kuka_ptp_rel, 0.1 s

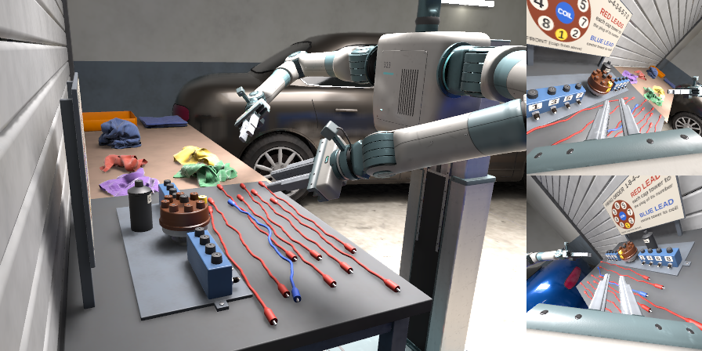R joints 78 89 -104 126 -9 20 -61, 488 -281 210, 47 83 -30, 53 -54 -66, 22. L joints 90 67 -114 120 -39 5 -24, 587 170 196, 45 -81 -38, -53 -59 61, 22. Torso joints 739. Base. Camera 964 982 471, -38 -88 -28, -92 39 2

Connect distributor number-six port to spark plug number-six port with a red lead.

R: PTP_REL {A1 -0.37, A2 0.02, A3 -0.11, A4 0.93, A5 -0.28, A6 -2.66, A7 3.74}
L: PTP_REL {A1 3.24, A2 -1.40, A3 -4.41, A4 1.05, A5 2.43, A6 -2.31, A7 2.06}
